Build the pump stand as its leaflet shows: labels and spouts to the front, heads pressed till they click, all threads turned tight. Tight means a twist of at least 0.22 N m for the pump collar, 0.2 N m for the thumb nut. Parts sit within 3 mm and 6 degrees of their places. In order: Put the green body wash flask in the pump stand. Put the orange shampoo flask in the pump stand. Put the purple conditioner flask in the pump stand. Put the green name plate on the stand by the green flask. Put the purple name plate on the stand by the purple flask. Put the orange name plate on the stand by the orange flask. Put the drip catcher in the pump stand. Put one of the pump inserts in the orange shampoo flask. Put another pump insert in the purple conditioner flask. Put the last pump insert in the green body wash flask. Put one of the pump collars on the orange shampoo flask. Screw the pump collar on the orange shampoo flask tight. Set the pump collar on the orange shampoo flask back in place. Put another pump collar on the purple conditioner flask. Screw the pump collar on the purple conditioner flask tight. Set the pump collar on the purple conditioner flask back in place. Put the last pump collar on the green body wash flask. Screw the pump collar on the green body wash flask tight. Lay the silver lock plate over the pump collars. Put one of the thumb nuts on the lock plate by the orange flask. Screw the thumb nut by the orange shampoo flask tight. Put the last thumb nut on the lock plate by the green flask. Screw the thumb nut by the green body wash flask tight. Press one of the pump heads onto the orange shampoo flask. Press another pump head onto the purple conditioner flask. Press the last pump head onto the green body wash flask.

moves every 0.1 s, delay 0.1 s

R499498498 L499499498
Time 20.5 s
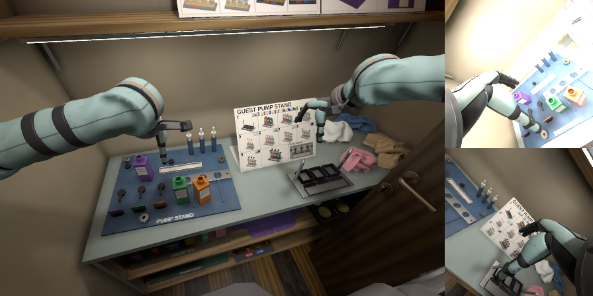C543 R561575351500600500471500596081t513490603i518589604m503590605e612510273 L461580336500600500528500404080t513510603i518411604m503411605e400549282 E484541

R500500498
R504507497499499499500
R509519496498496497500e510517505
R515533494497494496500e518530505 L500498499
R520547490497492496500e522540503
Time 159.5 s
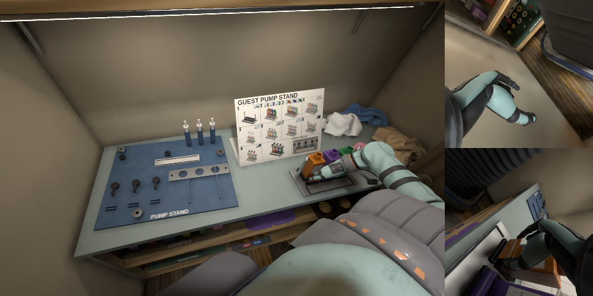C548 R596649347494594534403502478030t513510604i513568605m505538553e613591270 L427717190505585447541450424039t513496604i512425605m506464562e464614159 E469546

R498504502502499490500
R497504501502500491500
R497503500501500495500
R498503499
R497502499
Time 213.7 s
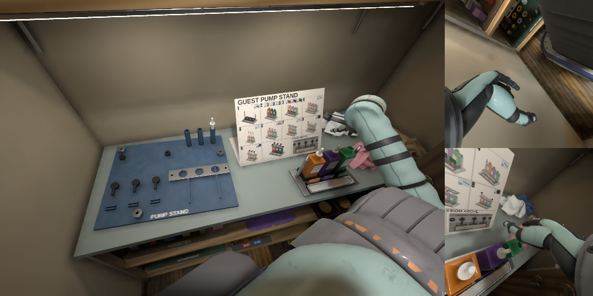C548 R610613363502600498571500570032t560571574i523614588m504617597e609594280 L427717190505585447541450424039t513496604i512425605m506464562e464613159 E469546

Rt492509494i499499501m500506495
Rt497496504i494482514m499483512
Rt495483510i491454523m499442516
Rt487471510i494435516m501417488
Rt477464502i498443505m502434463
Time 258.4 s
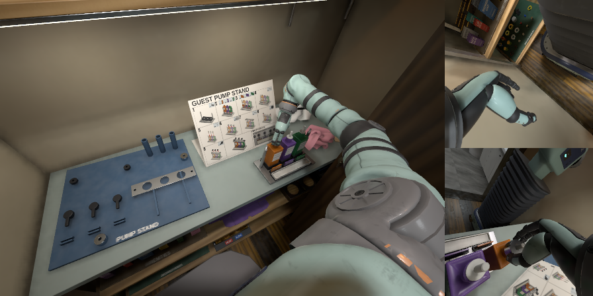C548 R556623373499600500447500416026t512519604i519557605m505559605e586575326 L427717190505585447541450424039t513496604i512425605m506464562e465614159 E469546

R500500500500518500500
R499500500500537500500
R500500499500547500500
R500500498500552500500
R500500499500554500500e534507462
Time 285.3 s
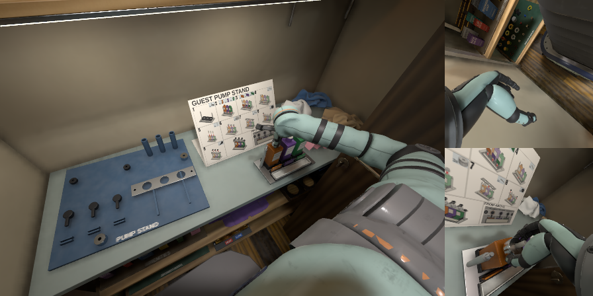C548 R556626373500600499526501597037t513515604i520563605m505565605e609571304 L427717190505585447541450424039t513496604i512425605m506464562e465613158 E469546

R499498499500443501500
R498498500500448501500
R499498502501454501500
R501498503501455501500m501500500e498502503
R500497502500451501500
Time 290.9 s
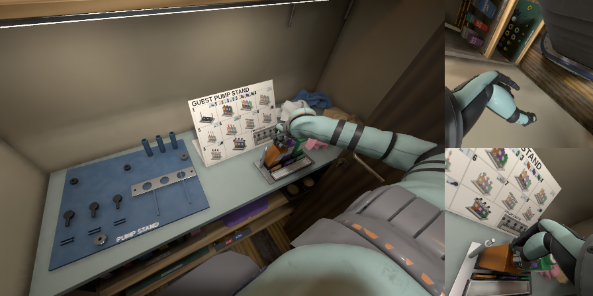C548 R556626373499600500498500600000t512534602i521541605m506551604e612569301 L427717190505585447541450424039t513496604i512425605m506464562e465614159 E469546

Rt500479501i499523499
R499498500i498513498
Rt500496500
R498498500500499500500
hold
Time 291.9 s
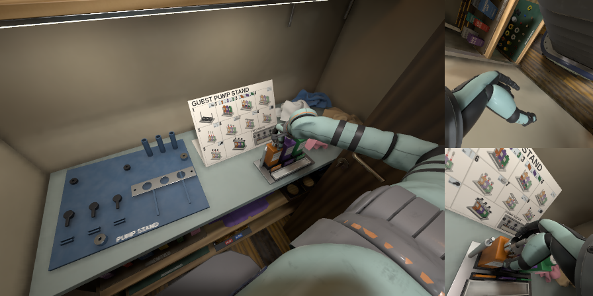C548 R556626373500600500495500600050t512508604i520570605m505570605e612569301 L427717190505585447541450424039t513496604i512425605m506464562e464614159 E469546

R499499500500499500500
hold
R499498500
hold
hold
hold
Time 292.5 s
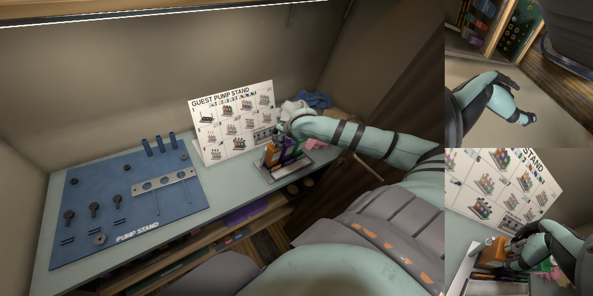C548 R556626373500600500494500600050t512508604i520570605m505570605e612569301 L427717190505585447541450424039t513496604i512425605m506464562e464614159 E469546

hold
hold
R499498500
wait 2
R499498500500499500500t500502500i500499500m500499500
R499498500500497500500t500503500
R499498500500492500500t501509499i500496500m500496499
R498499499500479500500t500502500i500498500m500498500
R498500499499465500500t500506500i500496500m500496500
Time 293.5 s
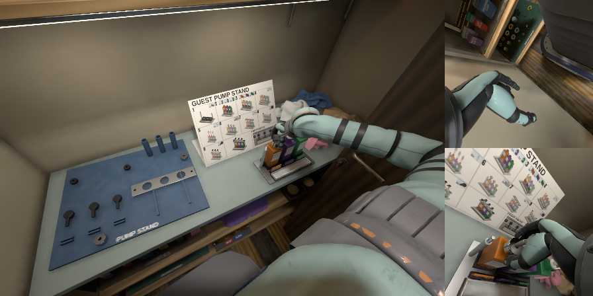C548 R555626373500600500478500598041t513514604i520568605m505567605e613566300 L427717190505585447541450424039t513496604i512425605m506464562e464614159 E469546

R499499499499457500500t500499500i500498500m500499500e502477503
R500497501500456500500t500499500i500499500e500492502
R500497502501454500500e495520503
R498498501500450501500
R497498500500447501500
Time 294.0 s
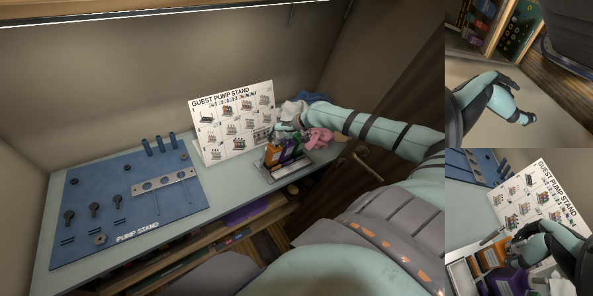C548 R556626373501600500412501547040t513513604i520566605m505566605e611567302 L427717190505585447541450424039t513496604i512425605m506464562e464614159 E469546

R497497500500447501500
R498498500499447500500
R498499500499447500500
R498498500500451500500
R499498499500456499500
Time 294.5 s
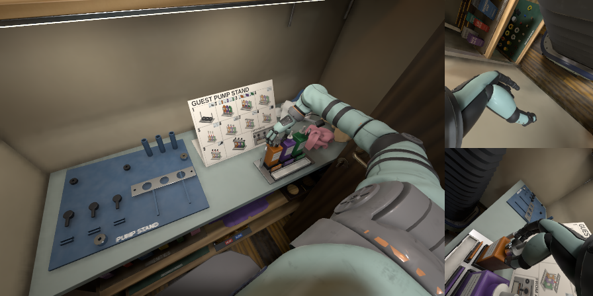C548 R555626373498600501412499453041t513513604i520566605m505566605e595575318 L427717190505585447541450424039t513496604i512425605m506464562e464614158 E469546

R499498499500471498500
R499498500500488498500
R500498499
hold
hold
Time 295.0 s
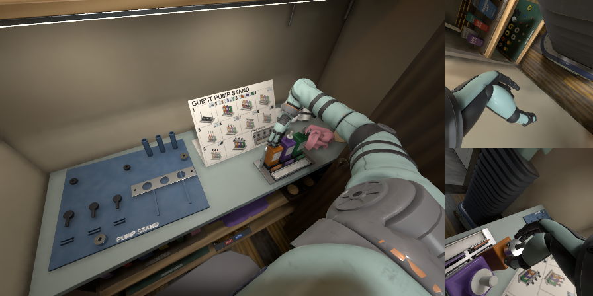C548 R555626373500600501427500432041t513513604i520566605m505566605e590574323 L427717190505585447541450424039t513496604i512425605m506464562e465614158 E469546

hold
R499499499500501500500t500504500i500496500m500496500
Rt500505500i500495500m500495500
R499498499500501500500i500495500m500495500
R499498499500502500500t500504500i500495500m500495500
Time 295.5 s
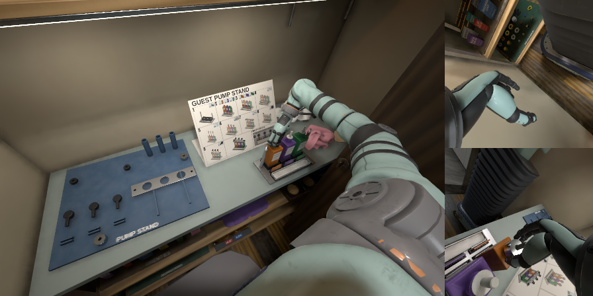C548 R555626373500600500426500433032t513517604i520561605m505562605e590574322 L427717190505585447541450424039t513496604i512425605m506464562e465614158 E469546

Ri500495500m500495500
R499498500500502500500t500499500i500495500m500498500
R499498500500505500500t500501500i500499500
R500499499500509500500t501511498i499497499m500496499
R500499499500513500500t502522494i499492498m500491497
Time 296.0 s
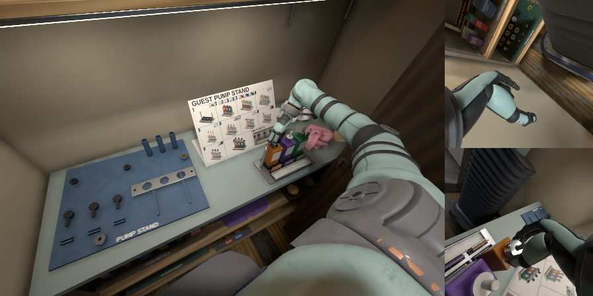C548 R555626373500600500421500439029t512517604i520558605m505559605e592575321 L427717190505585447541450424039t513496604i512425605m506464562e465614158 E469546

R500498499500517500500t503528491i499488496m499487495
R500498499500519500500t503526491
R499498500500518500500t503526491i498487496m499485494
R499498500500511500500
hold
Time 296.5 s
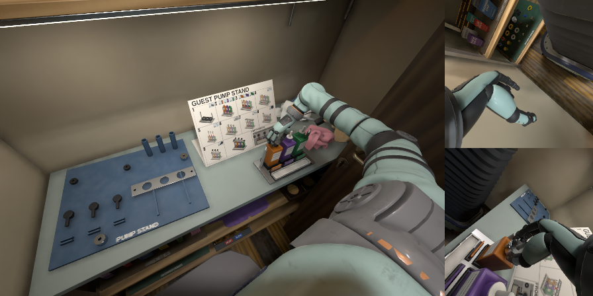C548 R555626373500600500406500465026t512520604i520557605m505559605e597574316 L427717190505585447541450424039t513496604i512425605m506464562e464614158 E469546

hold
hold
R499499499500511500500
R499499499500521500500
R499498499500524500500
R499498499501523500500
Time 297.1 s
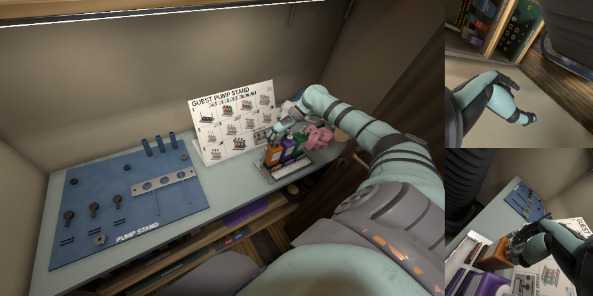C548 R555626373500600500401500485026t512520604i520557605m505559605e602574311 L427717190505585447541450424039t513496604i512425605m506464562e464614158 E469546

R499498499501515501500
hold
hold
R499499500500511500500
R499499500499521500500
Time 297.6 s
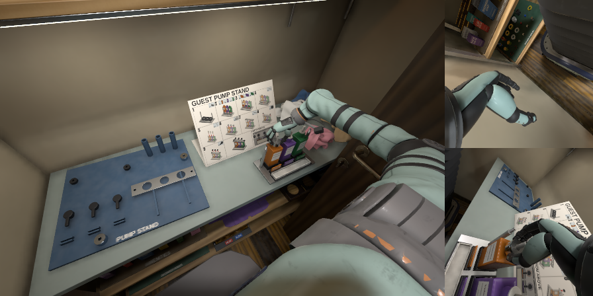C548 R555626373499600501400499505026t512520604i520557605m505559605e606572307 L427717190505585447541450424039t513496604i512425605m506464562e464614158 E469546

R499498499500524500500
R499498499500523500500
R499498499500515500500
hold
hold
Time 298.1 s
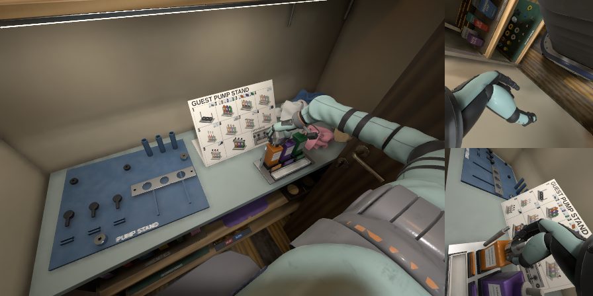C548 R555626373500600500408500540025t512520604i520557605m505559605e610568303 L427717190505585447541450424039t513496604i512425605m506464562e464614159 E469546

hold
hold
R500498500500511500500
R500499500500523500500
R499499499500527500500e506482496
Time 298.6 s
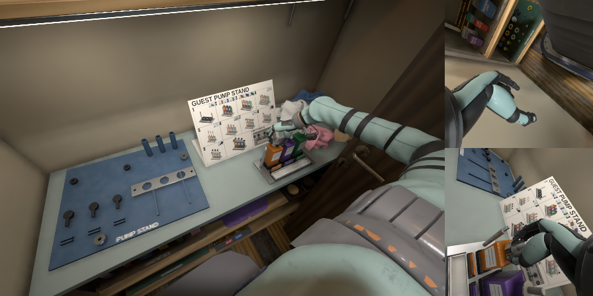C548 R555626373500600500414500551025t512520604i520557605m505559605e612565302 L427717190505585447541450424039t513496604i512425605m506464562e464614158 E469546

R499498499500525500500
R499498500501515500500
R498498500500505500500
hold
hold
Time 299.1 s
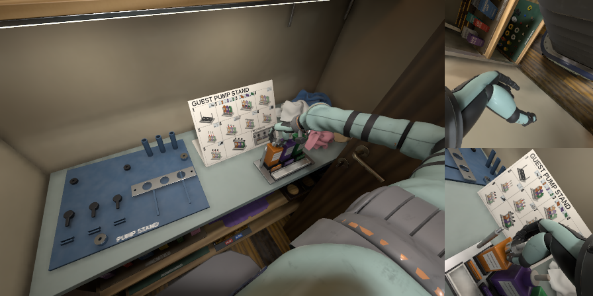C548 R555626373500600500432500573025t512520604i520557605m505559605e613560301 L427717190505585447541450424039t513496604i512425605m506464562e464614159 E469546

R500499499500517500500e501496499
R499499498500534500500
R498498499500540500500
R499498500501538500500
R499498501501524500500
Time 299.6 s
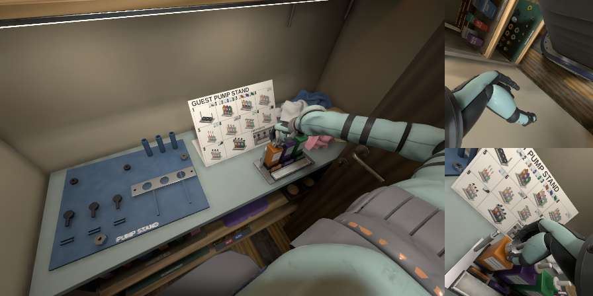C548 R555626373499600500472500596026t512520604i520557605m505559605e613564301 L427717190505585447541450424039t513496604i512425605m506464562e464614159 E469546

hold
hold
hold
R499498499500509499500
R499498499500517499500
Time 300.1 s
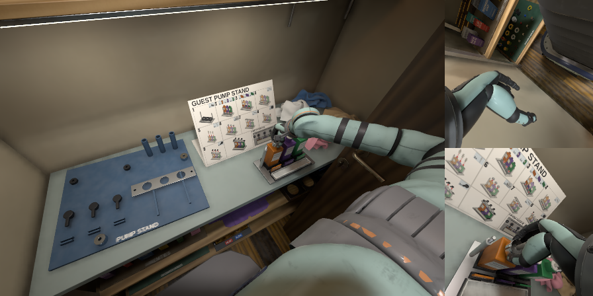C548 R555626373499600500488499599025t512520604i520557605m505559605e612566302 L427717190505585447541450424039t513496604i512425605m506464562e464614159 E469546

R499498500500519500500
R499498500500518500500
R499498499500512500500t507526491
R499498499
hold
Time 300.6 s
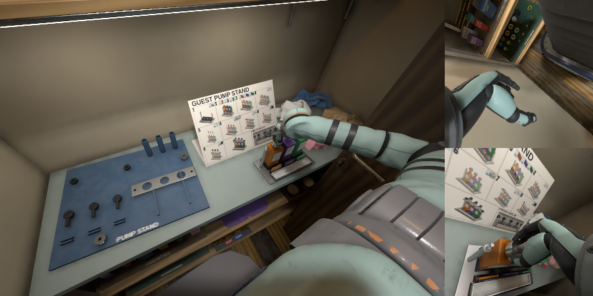C548 R555626373499600501515499599025t508520604i520556605m505559605e610570303 L427717190505585447541450424039t513496604i512425605m506464562e465614158 E469546

Rt510526491
hold
hold
R499498499500508500500
R499498499500515500500
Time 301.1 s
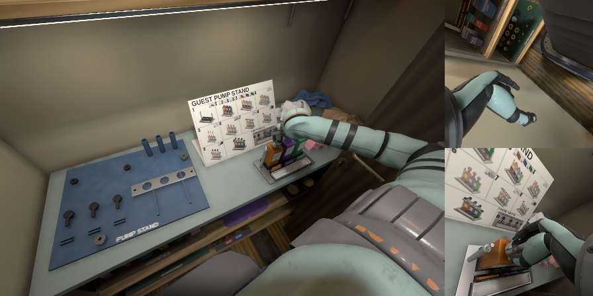C548 R555626373499600501520500598025t509520604i521556605m505559605e609571304 L427717190505585447541450424039t513496604i512425605m506464562e464614159 E469546

R499498500500518500500
R499498500500517499500t511526491i497487496
R499498499500511499500
Rt514527490
hold
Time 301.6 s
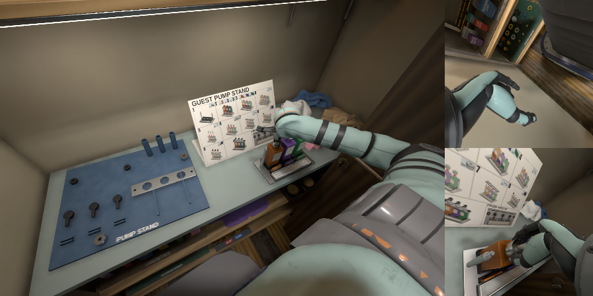C548 R555626373500600501540499592025t508520604i521556605m505559605e606575306 L427717190505585447541450424039t513496604i512425605m506464562e465614158 E469546

hold
Rt508514497i498494499m500492498
R500498499499502500500t499500500i500499500m500499500
Rt500499500i500501500m500501500
Rt501499500i500502500m500501500
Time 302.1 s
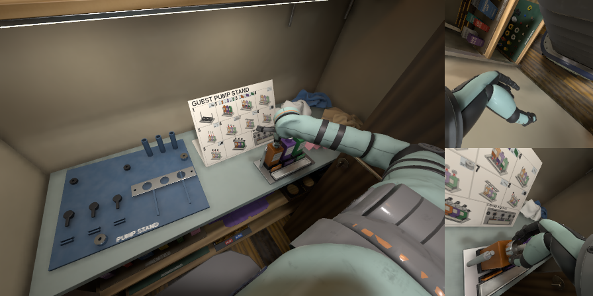C548 R555626373500600500541500591028t506518604i521556605m505561606e606575307 L427717190505585447541450424039t513496604i512425605m506464562e465614159 E469546

R499499500500501500500t502499500i500503500m500502500
R499497500t501498500i500503500m500502500
R499489500t503491500i499509500m500508500
R499480500t504491500i499510500m500508500
R494475500t504494500m500505499
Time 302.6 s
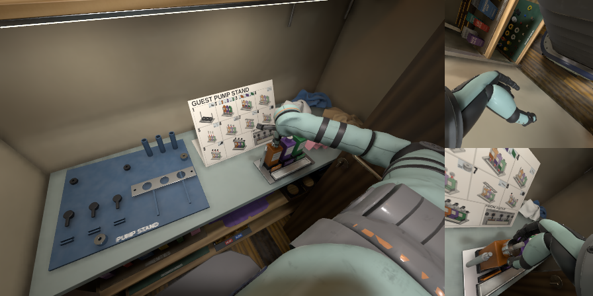C548 R555622373500600500542500591043t509511604i520566605m505568606e606572308 L427717190505585447541450424039t513496604i512425605m506464562e464614158 E469546

R487475500500498500500
R473480501500495500500
R460486503500493500500t501500500
R451489504500492500500
R446489504500491500500
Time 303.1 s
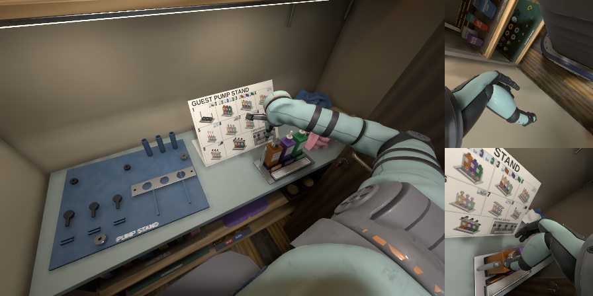C548 R539613374500600500533500594048t512509604i520569605m505570605e597574317 L427717190505585447541450424039t513496604i512425605m506464562e464614159 E469546

R444489504500491500500
R444488504500491500500
R445488503500490501500
R446488503501490501500
R446488503501491501500
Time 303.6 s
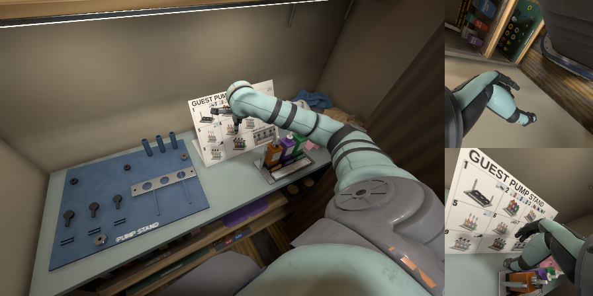C548 R509607377500600500516500599048t512509604i520569605m505570605e575579330 L427717190505585447541450424039t513496604i512425605m506464562e465614158 E469546

R445488503500491500500
R445488503500491500500
R446489504501491501500
R446491504501490501500
R447494503500490501500
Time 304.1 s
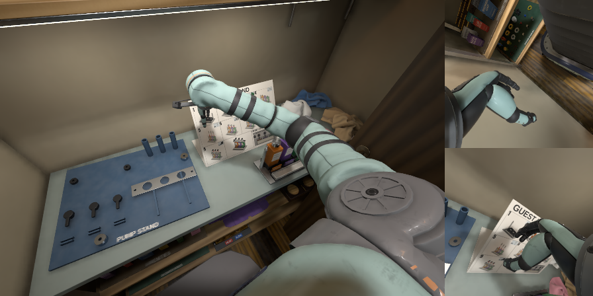C548 R479602379501600500498500600048t512509604i520569605m505570605e549578336 L428717190505585447541450424039t513496604i512425605m506464562e465614158 E469546

R450505503500491501500
R455519503501492501500
R468534502501495501500
R481546501501497501500
R493553501
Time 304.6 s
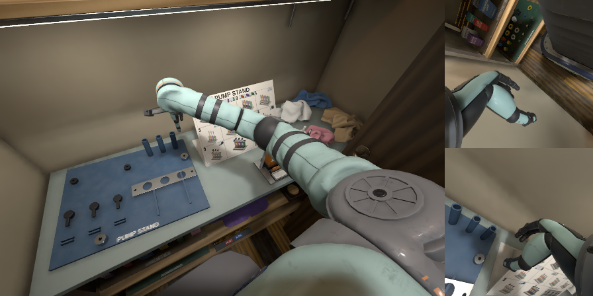C548 R458615380501600500486500599048t512509604i520569605m505570605e532581333 L428718190505585447541450424039t513496604i512425605m506464562e465614158 E469546

R500555501
R502553500
R502547499
R503535500
R502523500500500501500
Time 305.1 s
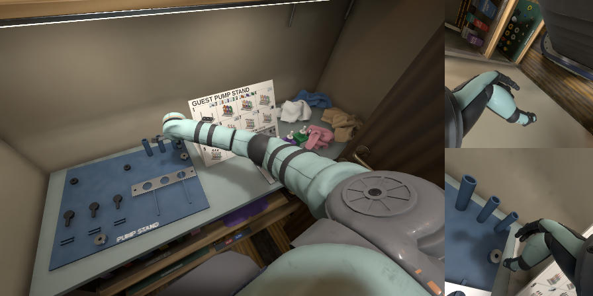C548 R457641380501600500486500599048t512509604i520569605m505570605e529589328 L428717190505585447541450424039t513496604i512425605m506464562e465614158 E469546

R502512500
R502505499
R501501499
hold
hold
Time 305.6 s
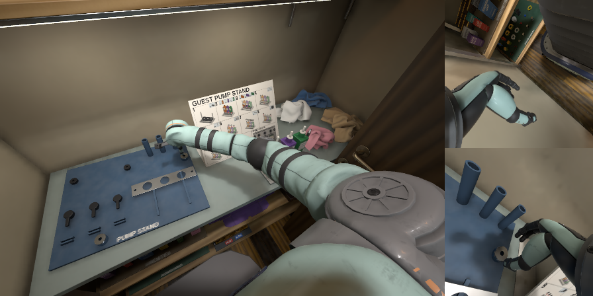C548 R457645381500600500486500599048t512509604i520569605m505570605e529591327 L428718190505585447541450424039t513496604i512425605m506464562e465614158 E469546

hold
hold
R502499500
R503499500
hold
R501498499
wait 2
R500507499
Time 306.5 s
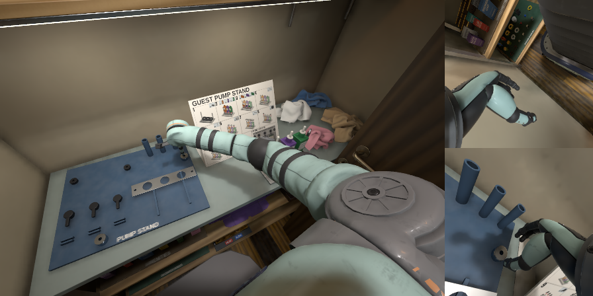C548 R458645381500600500486500599048t512509604i520569605m505570605e529591327 L428718190505585447541450424039t513496604i512425605m506464562e465614158 E469546

R500515498
R500520498
R501521499
R501518499
R500513499
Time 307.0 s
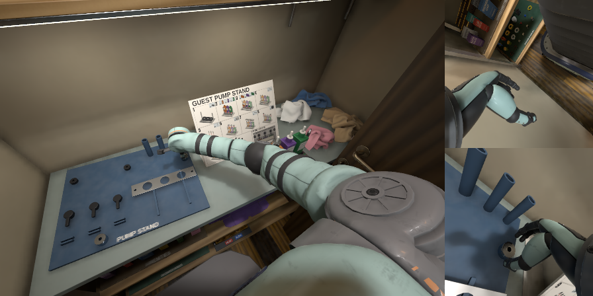C548 R458655380500600500486500599048t512509604i520569605m505570605e526594325 L428718190505585447541450424039t513496604i512425605m506464562e465614158 E469546

R500507499
R500503499
hold
R501499500
hold
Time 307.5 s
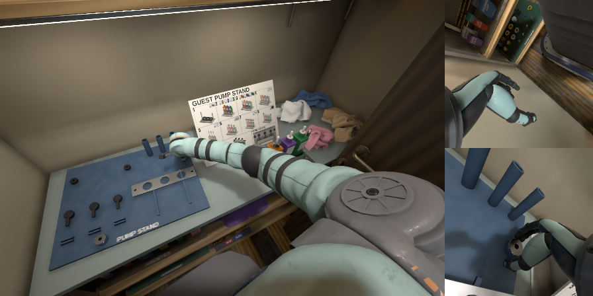C548 R458658380500600500486500599048t512509604i520569605m505570605e525594324 L428718190505585447541450424039t513496604i512425605m506464562e465614158 E469546

hold
Rt500504500i500497500m500498500
Rt500506500i500495500m500495500
Ri500495500
Rt500504500i500495500m500496500
Rt500504500i500495500m500496500
Ri500495500m500496500
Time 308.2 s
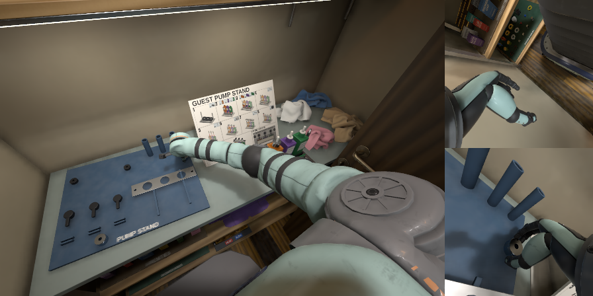C548 R458658380500600500486500599036t512515604i520563605m505564605e525594324 L428718190505585447541450424039t513496604i512425605m506464562e465614158 E469546

Rt500503500i500495500m500496500
Rt500503500i500495500m500496500
Rt500498500i499500500m500496500
Rm500496500
Rt501503500i500497499m501500500
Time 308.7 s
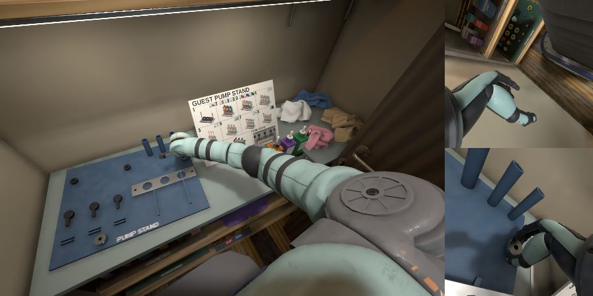C548 R458658380500600500486500599031t512516604i520559606m505559605e525594324 L428718190505585447541450424039t513496604i512425605m506464562e465614158 E469546

Rt501510499i500494499m500499499
Rt501511498
Rt501511498i499494499m500496499
Rt501511498e502497503
R501494499t501511498i499492498m500495499
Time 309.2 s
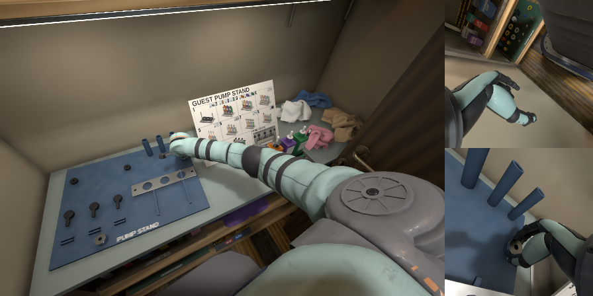C548 R458658380500600500486500599028t513518604i520558605m505559605e526594324 L428717190505585447541450424039t513496604i512425605m506464562e465614158 E469546

R501489499t501512498
R500482500
R501478500
R501479499t501513497m500495498
R501483499i499492498
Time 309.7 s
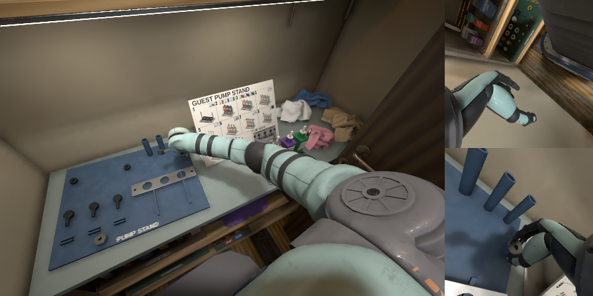C548 R458650380500600500486500599027t513518604i520558605m505558605e529592327 L428717190505585447541450424039t513496604i512425605m506464562e465613158 E469546

R500489500t501514497
R500494500
hold
hold
hold
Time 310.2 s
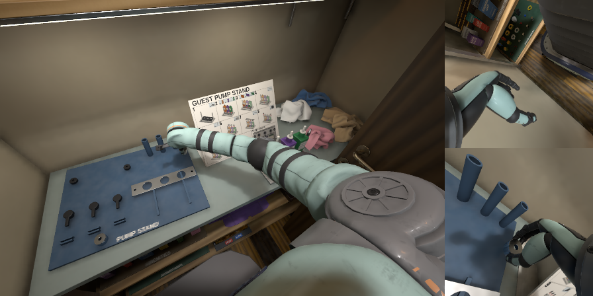C548 R458647380500600500486500599027t512518604i521558605m505558605e529591327 L428717190505585447541450424039t513496604i512425605m506464562e465613158 E469546

R500498499
Re499508493
Re497514488
Re497513489
R501499499t502514497i498491498
hold
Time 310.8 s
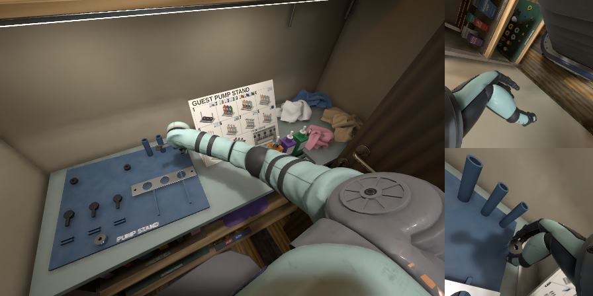C548 R458647380500600500486500599027t512518604i521558605m505558605e528596323 L428717190505585447541450424039t513496604i512425605m506464562e465613158 E469546

hold
R501489500
R501477499t502515497m500494499
R500464499
R501454499t502516496i499490497m500494498
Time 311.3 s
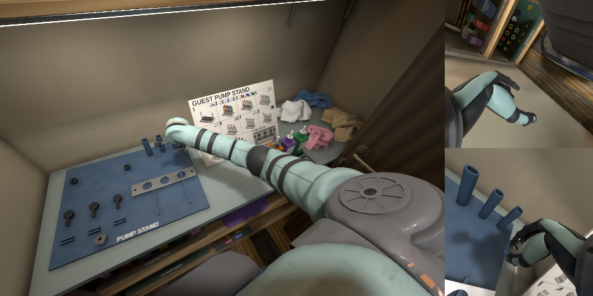C548 R458638380500600500486500599027t513518604i520558605m506558605e529595325 L428717190505585447541450424039t513496604i512425605m506464562e465613158 E469546

R501447499
R502444500500499500500
R508445500500497500500
R516448499500494500500e512487511
R530457500500490500500
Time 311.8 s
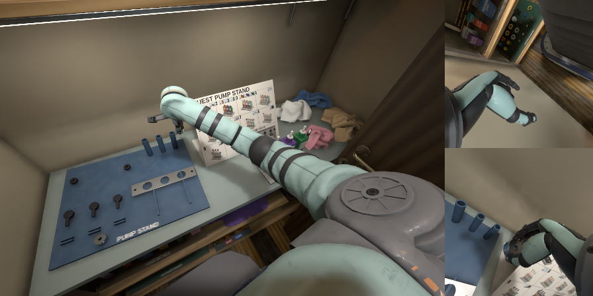C548 R462610380499600501481499598027t513518604i521557605m506558605e533589329 L428717190505585447541450424039t513496604i512425605m506464562e465613158 E469546

R543470500500486499500
R552484500499483499500
R555495501499481500500
R556502501499480500500
R556505500499481499500
